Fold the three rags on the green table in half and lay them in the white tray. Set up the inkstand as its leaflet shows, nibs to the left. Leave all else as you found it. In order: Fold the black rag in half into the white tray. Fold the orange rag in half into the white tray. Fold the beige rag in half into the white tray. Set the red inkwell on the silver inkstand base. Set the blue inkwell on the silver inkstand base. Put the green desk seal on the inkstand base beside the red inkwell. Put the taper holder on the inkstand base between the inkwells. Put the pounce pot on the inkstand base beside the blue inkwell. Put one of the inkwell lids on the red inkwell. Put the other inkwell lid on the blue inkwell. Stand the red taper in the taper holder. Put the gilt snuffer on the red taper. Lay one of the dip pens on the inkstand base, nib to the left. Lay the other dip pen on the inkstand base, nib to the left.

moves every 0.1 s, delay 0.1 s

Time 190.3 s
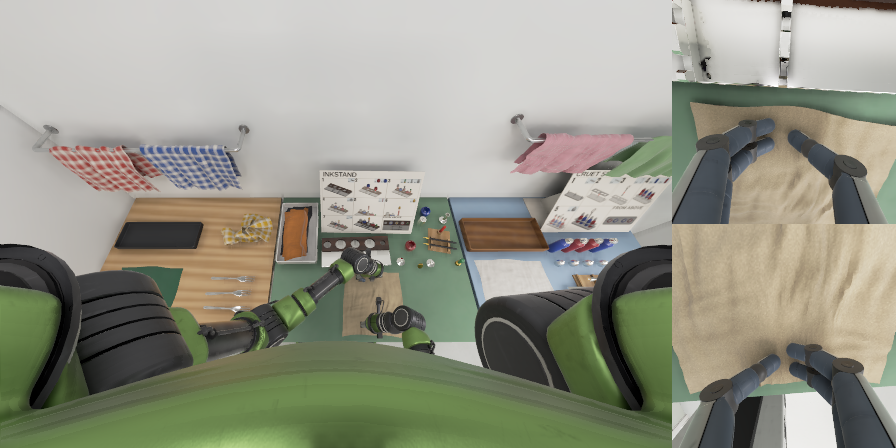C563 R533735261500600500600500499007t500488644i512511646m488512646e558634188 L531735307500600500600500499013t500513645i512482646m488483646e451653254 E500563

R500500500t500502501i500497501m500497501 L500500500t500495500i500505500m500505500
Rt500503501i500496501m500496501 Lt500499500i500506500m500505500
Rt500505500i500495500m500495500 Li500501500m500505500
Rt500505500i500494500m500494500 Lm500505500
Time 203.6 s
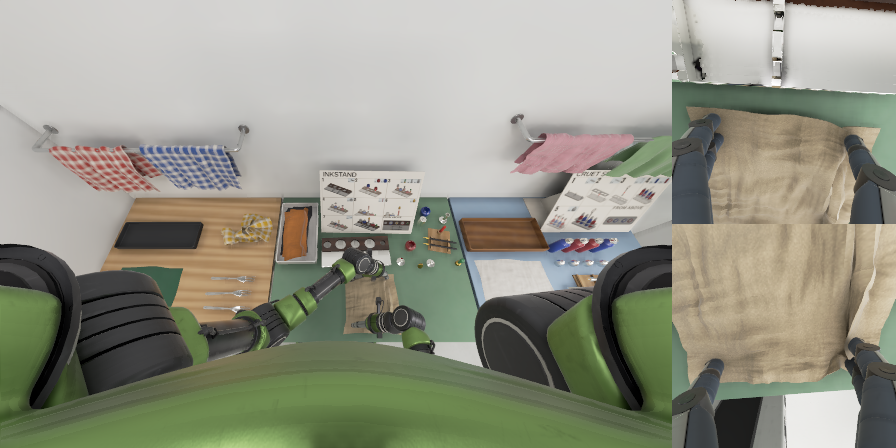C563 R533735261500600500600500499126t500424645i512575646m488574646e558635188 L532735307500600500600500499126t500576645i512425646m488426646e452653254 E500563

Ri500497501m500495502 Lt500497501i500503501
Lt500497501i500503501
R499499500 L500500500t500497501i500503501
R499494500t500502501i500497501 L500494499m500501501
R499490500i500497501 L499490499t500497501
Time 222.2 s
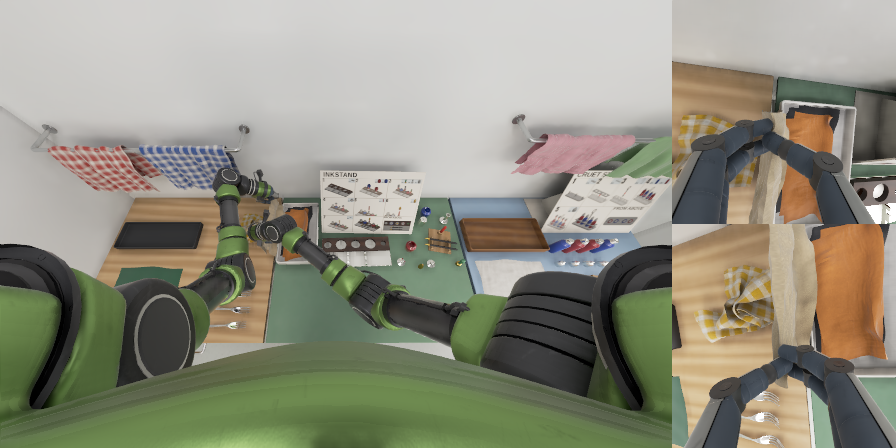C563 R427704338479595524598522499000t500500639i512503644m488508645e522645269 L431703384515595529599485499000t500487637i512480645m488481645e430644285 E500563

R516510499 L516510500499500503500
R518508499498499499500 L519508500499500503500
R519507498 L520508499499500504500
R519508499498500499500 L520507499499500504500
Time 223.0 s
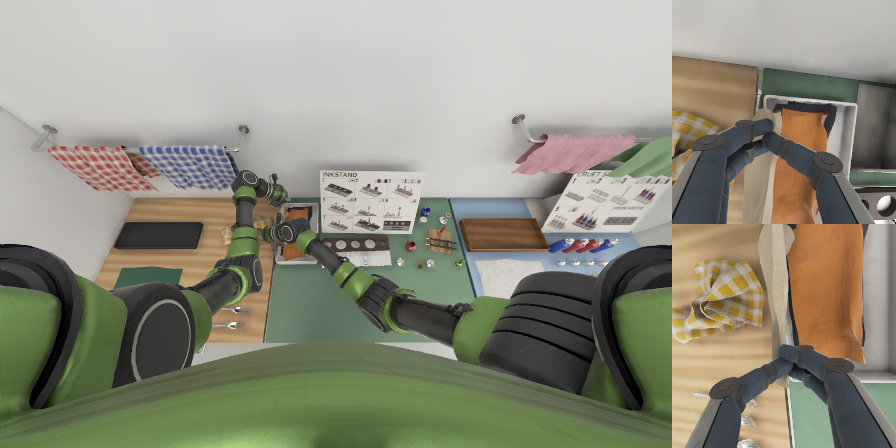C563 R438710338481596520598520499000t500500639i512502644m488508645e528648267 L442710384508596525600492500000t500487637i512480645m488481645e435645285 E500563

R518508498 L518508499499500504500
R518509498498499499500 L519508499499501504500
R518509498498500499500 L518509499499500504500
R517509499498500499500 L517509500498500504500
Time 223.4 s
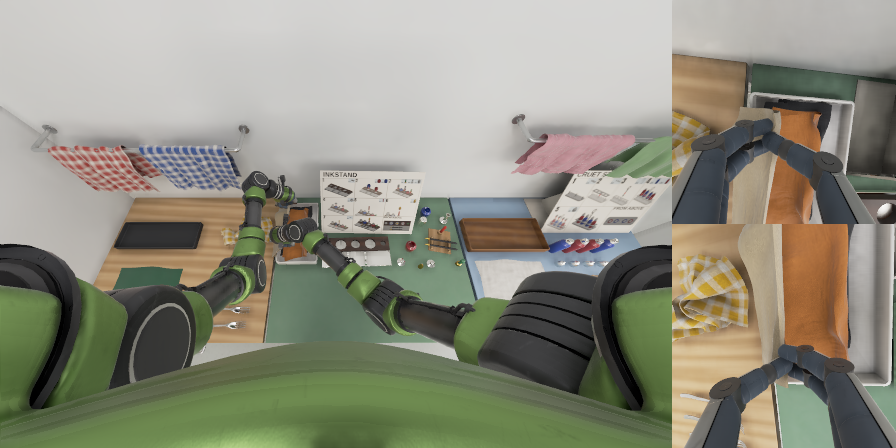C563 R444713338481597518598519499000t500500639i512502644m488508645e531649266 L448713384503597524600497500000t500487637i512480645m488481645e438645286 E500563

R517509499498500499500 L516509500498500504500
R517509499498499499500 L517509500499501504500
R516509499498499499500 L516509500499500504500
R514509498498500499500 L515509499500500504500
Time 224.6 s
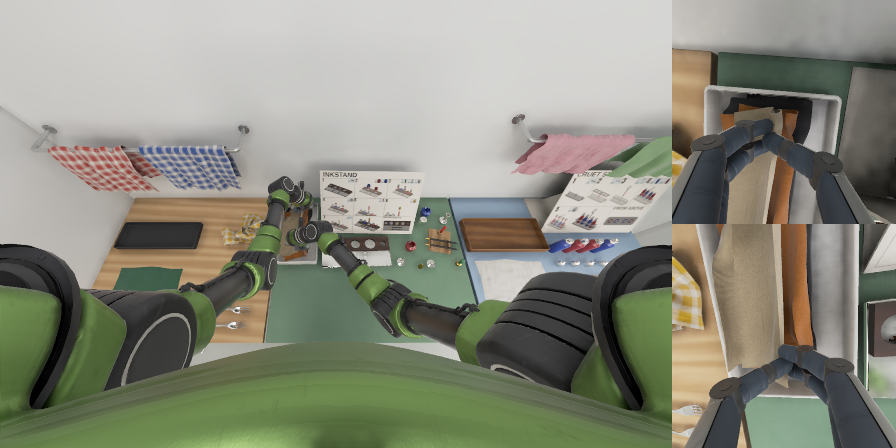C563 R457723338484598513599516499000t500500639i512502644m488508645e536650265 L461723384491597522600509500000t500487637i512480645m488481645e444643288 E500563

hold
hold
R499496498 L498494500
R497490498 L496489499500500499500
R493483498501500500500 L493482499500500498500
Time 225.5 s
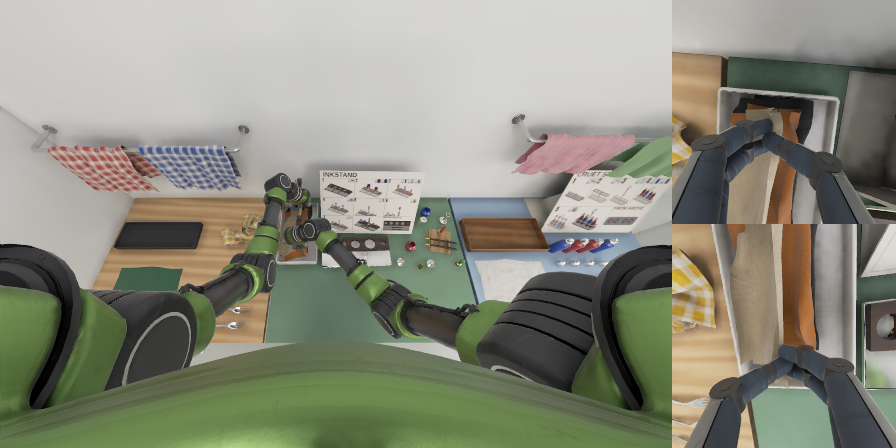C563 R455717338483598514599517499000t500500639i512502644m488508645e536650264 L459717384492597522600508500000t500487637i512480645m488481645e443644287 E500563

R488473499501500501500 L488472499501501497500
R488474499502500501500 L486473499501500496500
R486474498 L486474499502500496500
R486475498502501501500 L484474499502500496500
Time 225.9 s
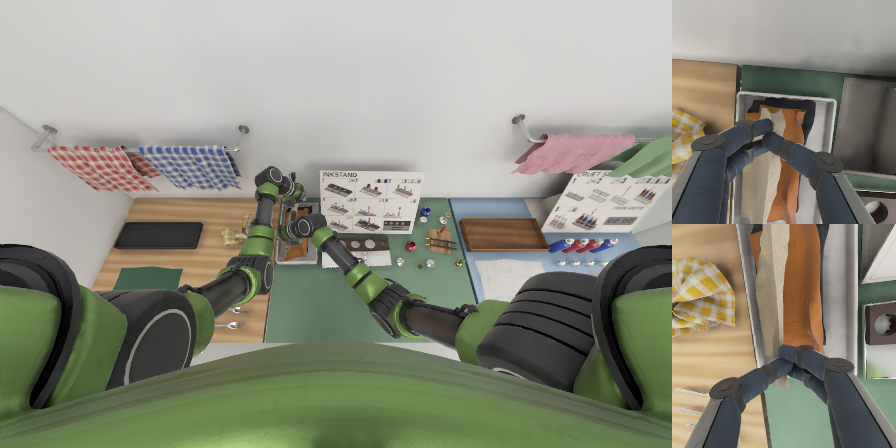C563 R451708338483597515598518499000t500500639i512502644m488508645e535650264 L455708384496597522600504499000t500487637i512480645m488481645e442645285 E500563

R485475498502501501500 L484474499503500496500
R485475498502501501500 L484474499503500496500
R485475498502500501500 L484475499503500496500
R484479498502500502500 L482479499503500496500
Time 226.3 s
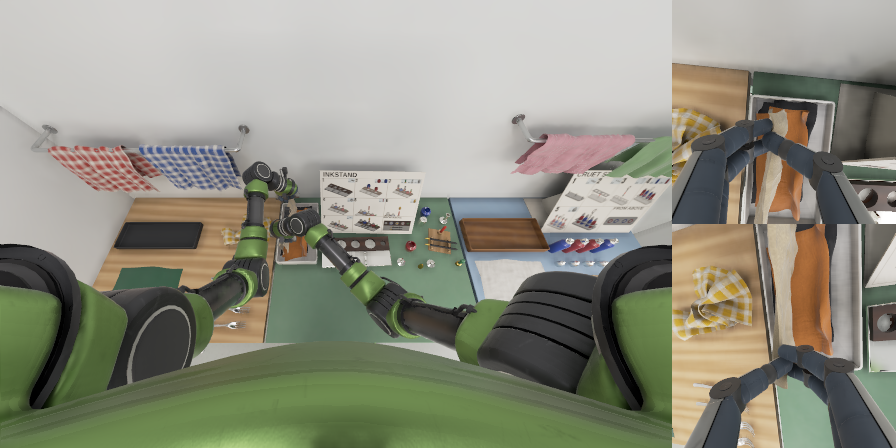C563 R446700338482597518598519499000t500500639i512502644m488508645e533650265 L450700384501597525600499500000t500487637i512480645m488481645e439646284 E500563

R483484498502500502500 L480483498502500496500
R480491497502500502500 L477490498502500497500
R478496497502501503500 L474496497502500497500
R477499497502501503500 L472500497502500498500
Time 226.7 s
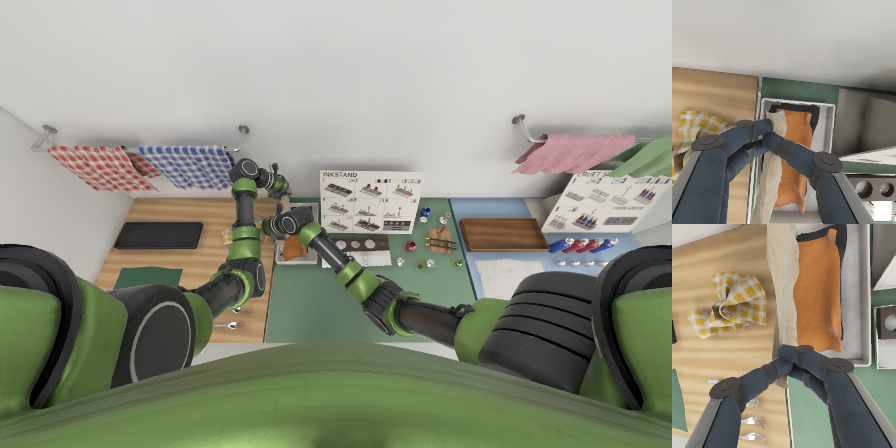C563 R440694338480596520598520499000t500500639i512502644m488508645e530649266 L443694384505596528600495500000t500487637i512480645m488481645e436646283 E500563

R477501497502500503500 L471501497502500498500
R477501497502500503500 L471501497502500498500
R477501497502500504500 L472501497502500498500
R478502497502501504500 L472501497502500498500
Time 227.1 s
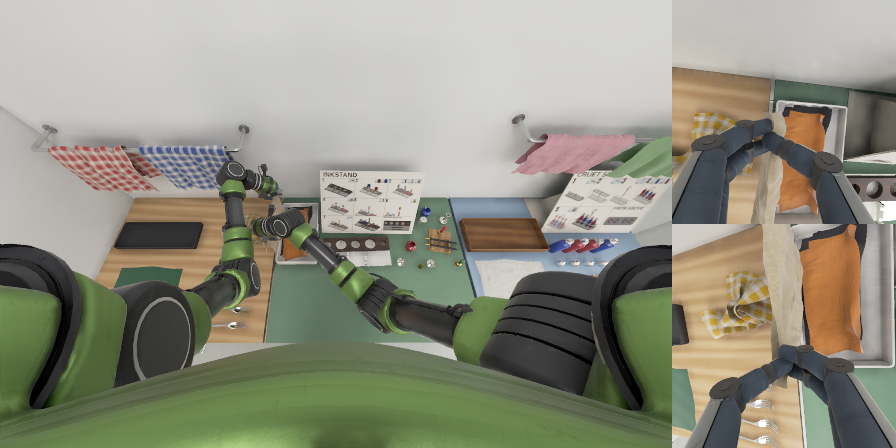C563 R432695337477595522597523499000t500500639i512502644m488508645e527647267 L434694383508595530600492500000t500487637i512480645m488481645e433646283 E500563

R481503497502501503500 L475503497502500499500
R487506498502500502500 L484507498
R495511499 L494511499501500502500
R501515500t500515491 L501514500
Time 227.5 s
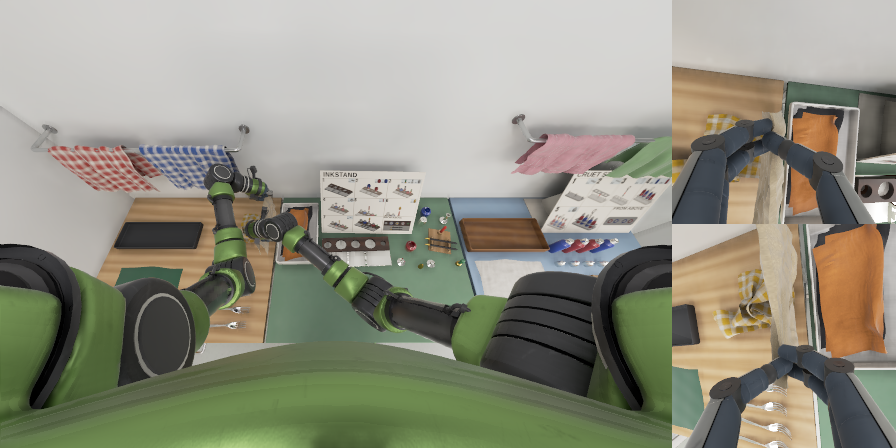C563 R426696337474594524596527499000t500500639i512502644m488508645e524646268 L425696383510594532599490500000t500487637i512480645m488481645e430645283 E500563

R504515500 L503516500500500503500
R504513500 L503513500500500503500
R503510499 L502510500
R502506499 L502505500
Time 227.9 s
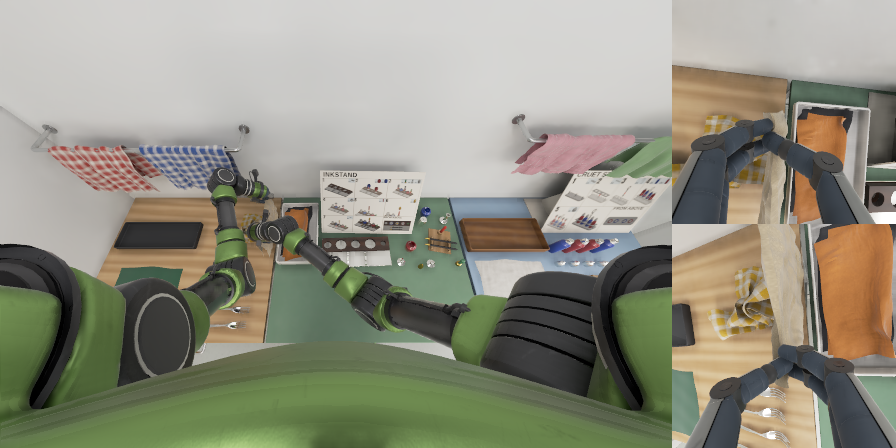C563 R426701337474593525596527499000t500500639i512502644m488508645e524646268 L425701383507595532600493500000t500487637i512480645m488481645e430645283 E500563

L501502499
hold
hold
hold
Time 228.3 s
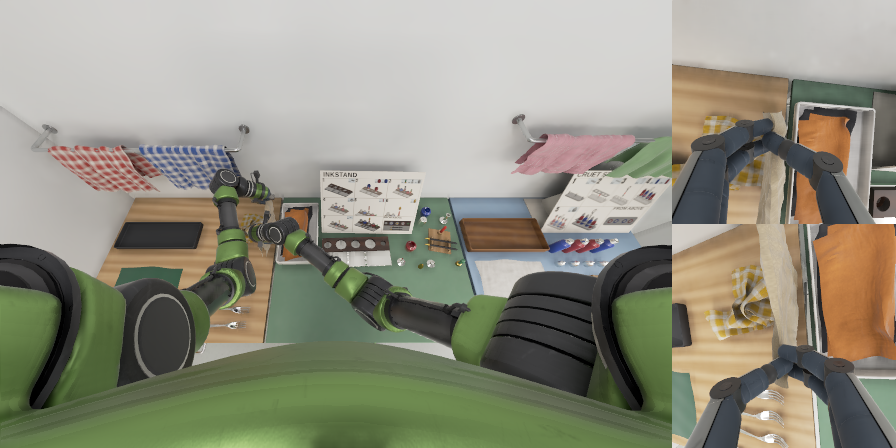C563 R426703337474593525596527499000t500500639i512502644m488508645e524646268 L425703383506595532600494500000t500487637i512480645m488481645e431645283 E500563

hold
hold
hold
hold
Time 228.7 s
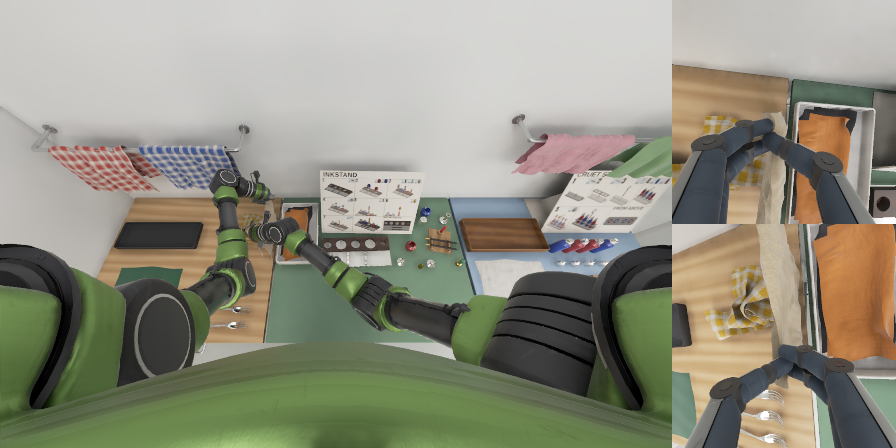C563 R426703337474593525596527499000t500500639i512502644m488508645e524646268 L425703383506595532600494500000t500487637i512480645m488481645e431645283 E500563

hold
hold
hold
hold
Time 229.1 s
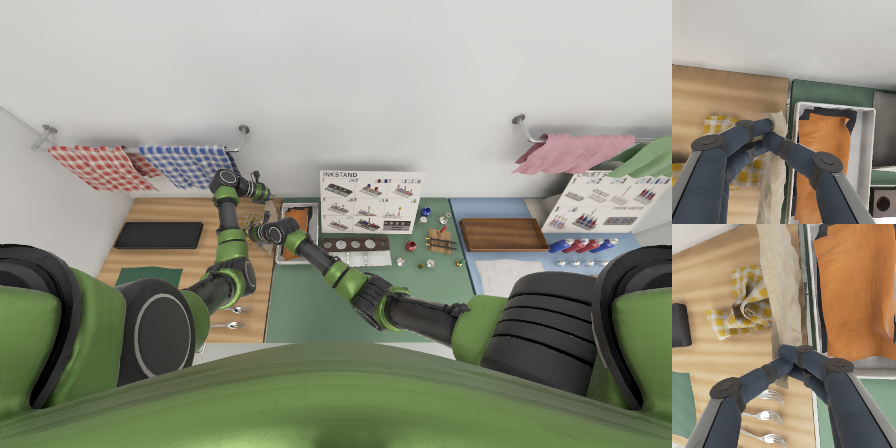C563 R426703337474593525596527499000t500500639i512502644m488508645e524646268 L425703383506595532600494500000t500487637i512480645m488481645e431645283 E500563

hold
R503500499 L504500500
R505501499 L507502500500500501500
R508503499499500499500 L512504500499500501500
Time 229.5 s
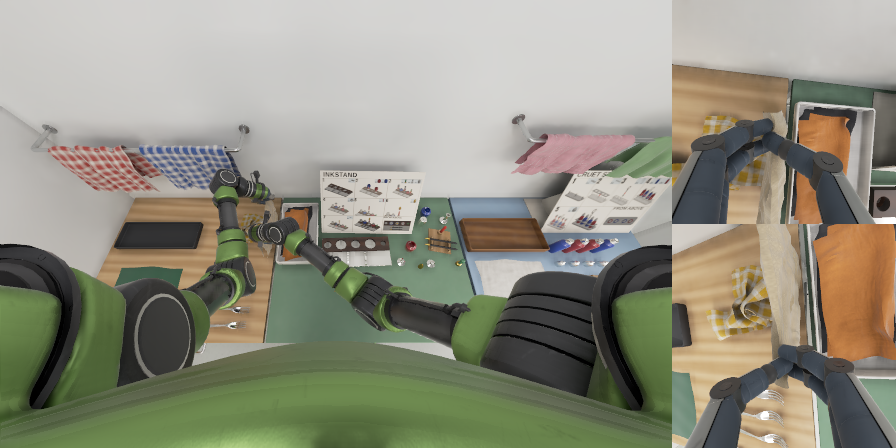C563 R426703337474593525596527499000t500500639i512502644m488508645e524646268 L425703383506595532600494500000t500487637i512480645m488481645e431645283 E500563

R511505499 L515505500
R512506499498500499500 L517506501498500501500
R513506499498499499500 L518507501498501502500
R512506499498499498500 L518506501498501502500
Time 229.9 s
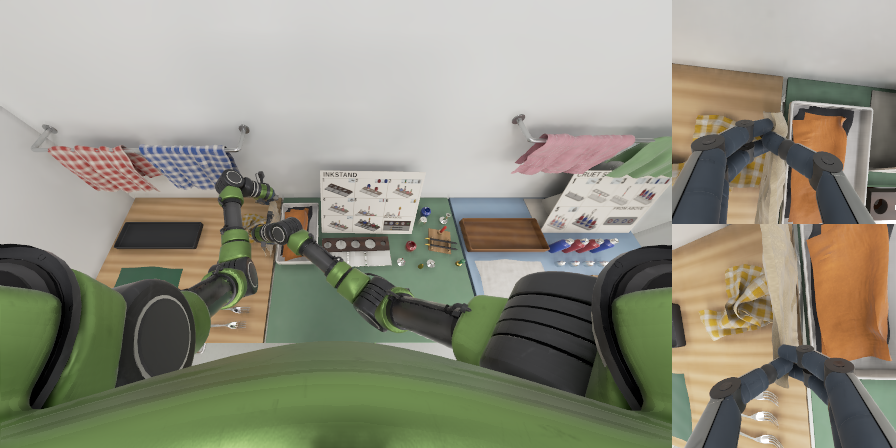C563 R429705338475594524596526499000t500500639i512502644m488508645e525647268 L430705384505595531600495500000t500487637i512480645m488481645e432645283 E500563

R512506499 L518506501
R513506499499500498500 L518506500499500501500
R514506499499500498500 L518507500498500502500
R515507498 L518507500
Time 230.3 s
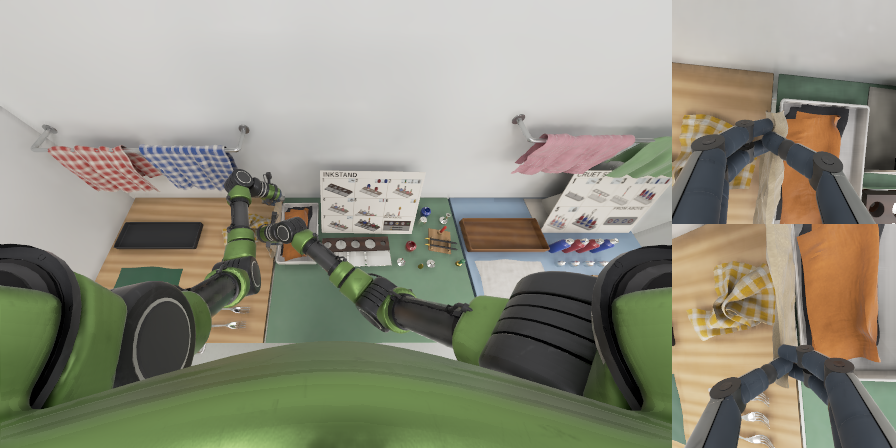C563 R433707338476595522597524499000t500500639i512502644m488508645e527647267 L435707384504596528600496499000t500487637i512480645m488481645e434645284 E500563

R516507498499500498500 L518506500499500502500
R516507498499500498500 L518506500499500501500
R516507498499500498500 L518507500499500501500
R516507498499499498500 L517507500499500501500
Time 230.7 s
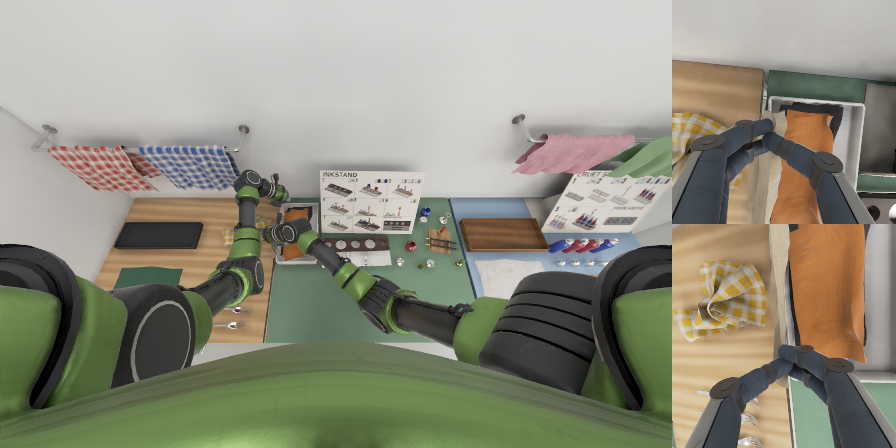C563 R438709338478595521597522499000t500500639i512502644m488508645e529648267 L441710384501596526600499499000t500487637i512480645m488481645e436645284 E500563

R516507498499499498500 L517507499499500502500
R516507498498499498500 L516507500499500502500
R515507498 L516507499499500502500
R515508499498500499500 L516507500499500502500
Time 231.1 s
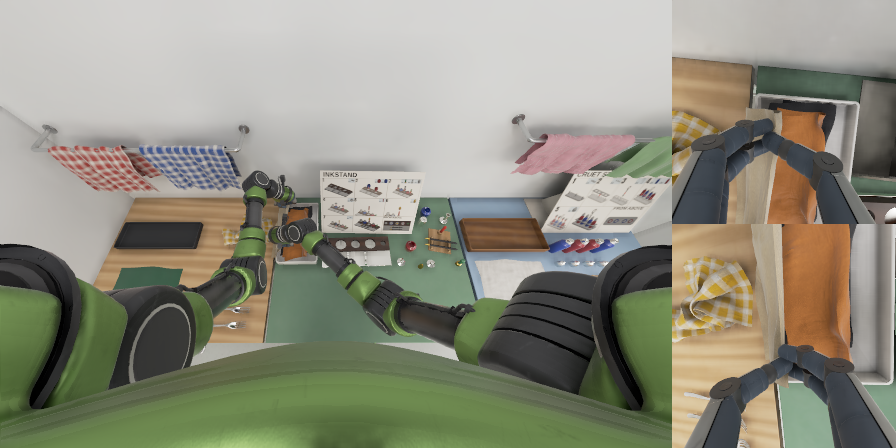C563 R443712338481596519598520499000t500500639i512502644m488508645e531649266 L447713384500597525600501499000t500487637i512480645m488481645e438645285 E500563

R515508498498500499500 L516507500499500503500
R516508498498500499500 L515508500499500503500
R516508498498500499500 L515508500499500503500
R515508498498499499500 L514508500499500502500
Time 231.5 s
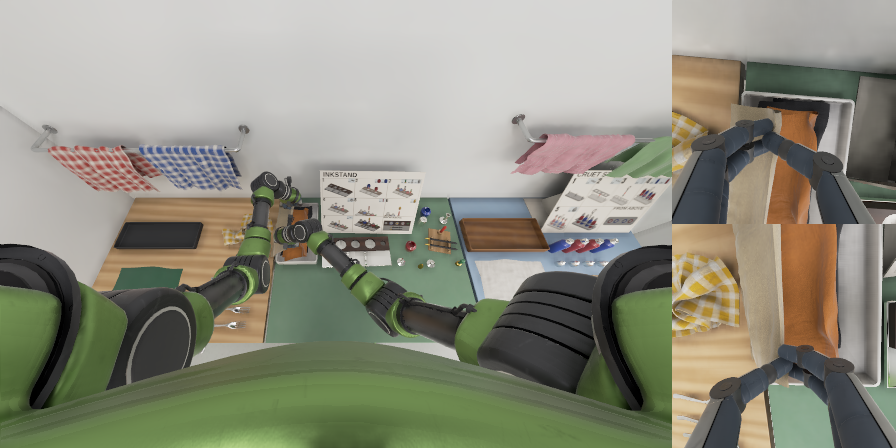C563 R448715338482597517598519499000t500500639i512502644m488508645e533650265 L452716384497597523600504500000t500487637i512480645m488481645e440645286 E500563

R514509498498499499500 L514508500499500502500
R514509498 L513508500500500502500
R514509498499500499500 L513508500500500503500
R514509498499500499500 L512508500
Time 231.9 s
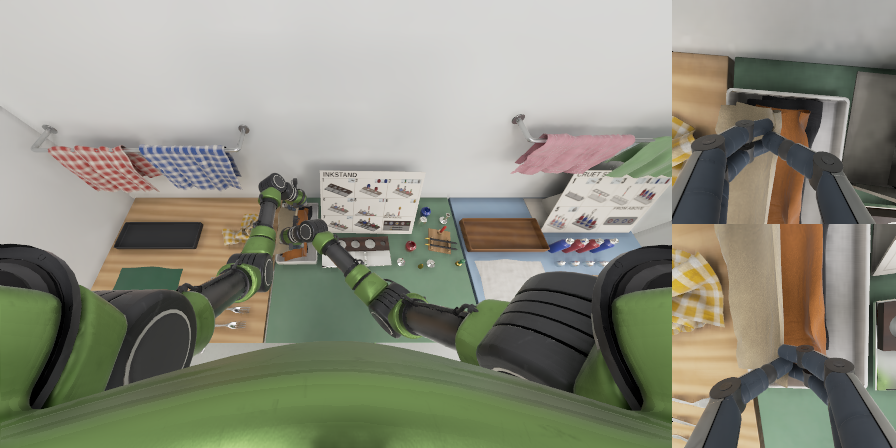C563 R453718338482597515598518499000t500500639i512502644m488508645e535650264 L456719384494597522600506499000t500487637i512480645m488481645e442644287 E500563

R513509498498500499500 L512508499500500503500
R511508498 L510507500
R509506498499500499500 L508505500501501502500
L505503500
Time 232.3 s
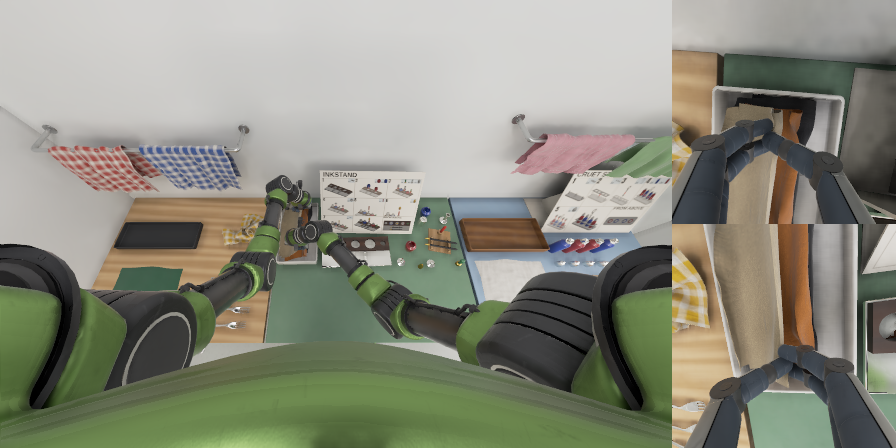C563 R457721338483598513599517499000t500500639i512502644m488508645e536650264 L460722384491597521600509500000t500487637i512480645m488481645e444643288 E500563

hold
R501500498 L501500499500500500500
hold
L500498500
L500499500
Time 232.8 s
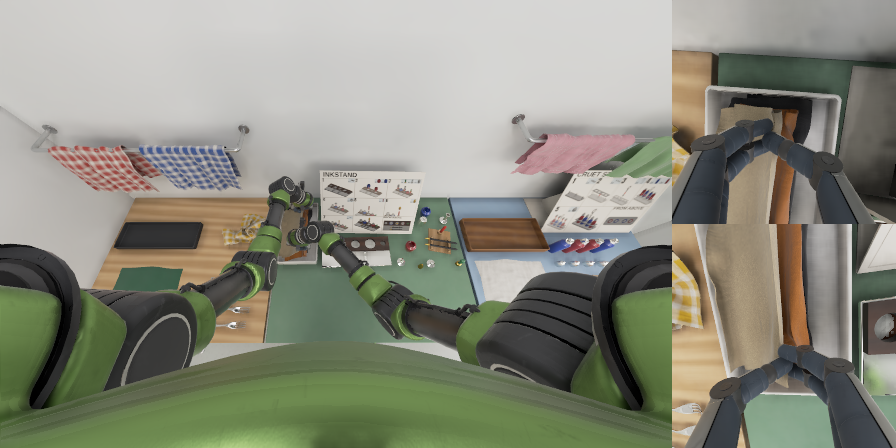C563 R458722338484598513599516499000t500500639i512502644m488508645e537651264 L461723384490597522599510499000t500487637i512480645m488481645e445643288 E500563

R502501498 L501500500
R503503498 L503502500500500501500
R506505498 L506504500
R507507498500500499500 L508506500501500502500
R508508498 L509507500501500502500
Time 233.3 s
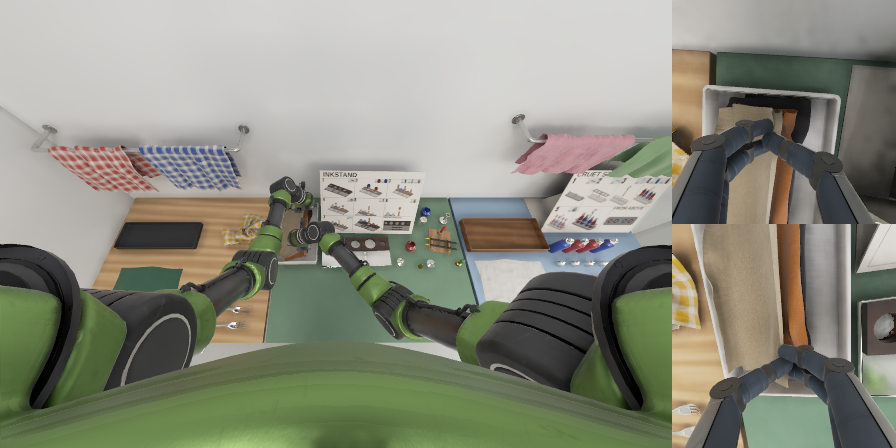C563 R459723338484598513599516499000t500500639i512502644m488508645e537651264 L462724384490597522599511499000t500487637i512480645m488481645e445643289 E500563

R508508498 L509507500
R509506498 L509505500500500501500
R508505498 L509504500500500501500
R508503498 L509502500
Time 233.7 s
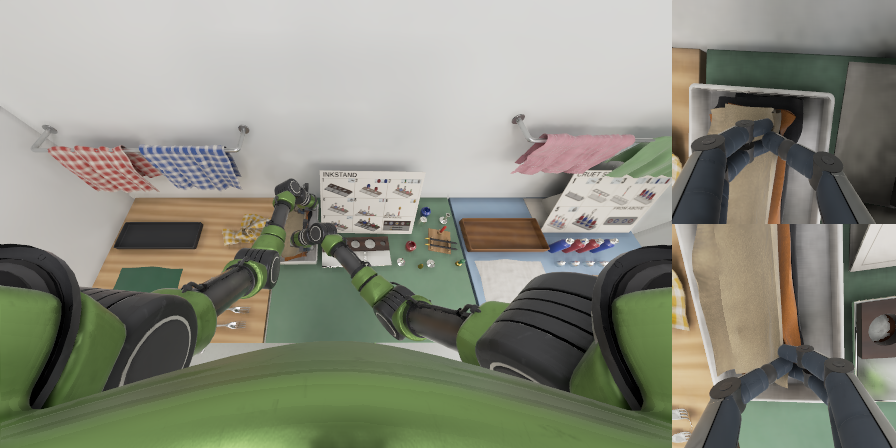C563 R461725338485598514599515499000t500500639i512502644m488508645e538651263 L465727384488597522599513499000t500487637i512480645m488481645e447642290 E500563

R507502498 L509501500
R507501498 L507501500
R505501498 L505500500
L503500500
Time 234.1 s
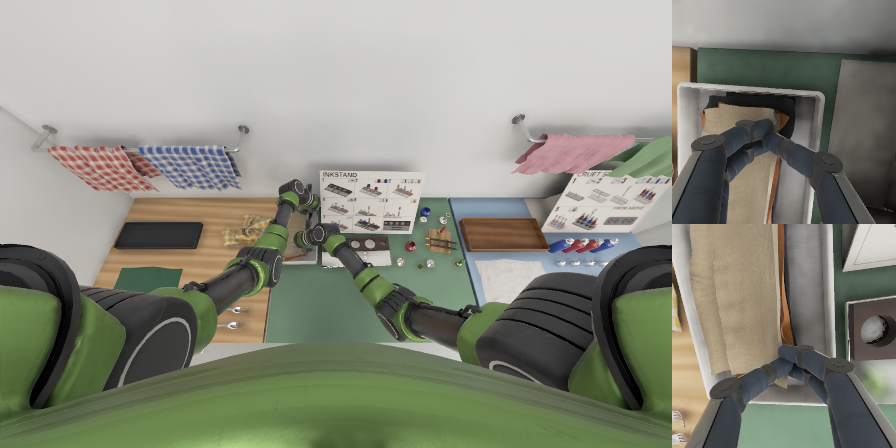C563 R464726337485598513599515499000t500500639i512502644m488508645e539651262 L468728384487597522599513499000t500487637i512480645m488481645e448642291 E500563

hold
hold
hold
hold
